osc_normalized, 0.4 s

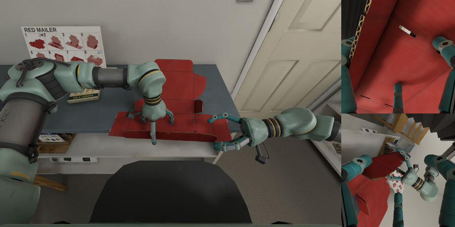R 332 -156 886, 0 94 -34, 0 34 94, 100, tips 0 -58 147, 50 29 147, -50 29 147. L 422 61 818, -5 0 -100, 54 84 -3, 128, tips 0 72 147, 63 -37 147, -61 -35 147. Base. Head 0 49. Camera 96 -1 1276, 66 0 -75, 0 -100 0

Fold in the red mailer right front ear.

[0.259, 0.036, 0.002, 0.000, 0.000, 0.000, -0.41, 0.000, 0.000, 0.000, 0.000, 0.000, 0.000, 0.000, 0.000, 0.000, 0.000, 0.000, 0.000, 0.000, 0.000, 0.000, -0.86, 0.000, 0.000, 0.000, 0.004, 0.004, -0.006, -0.008, -0.001, -0.002, 0.000, 0.000, 0.000, 0.000, 0.000]
